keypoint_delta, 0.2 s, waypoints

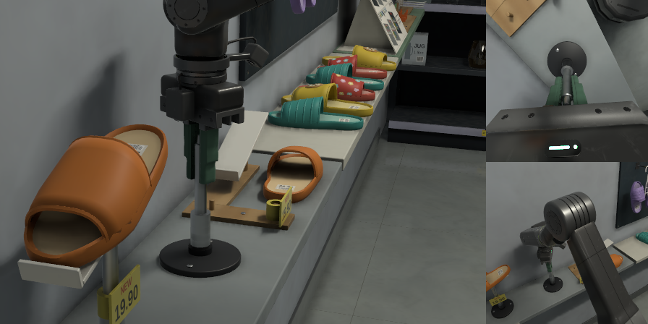R -47 338 994, 0 100 0, 68 0 -73, 15. Camera 464, 1 31 95, 100 -2 0

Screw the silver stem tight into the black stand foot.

R500500500490500515509500487
